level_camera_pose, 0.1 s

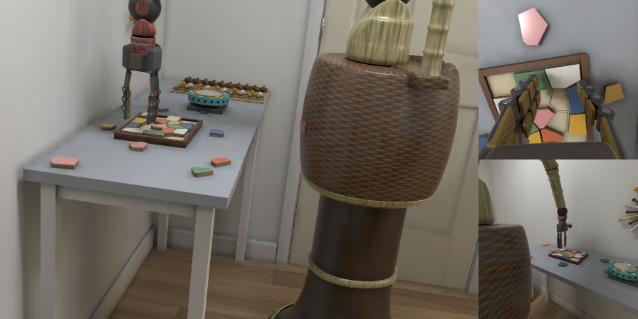R -228 389 1535, 0 100 1, -97 0 23, 56. Base. Camera 457, 3 30 95, 99 -10 0
R443597634500600501403500523056 B500500500

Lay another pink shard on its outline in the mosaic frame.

R445598621499600500402499520056
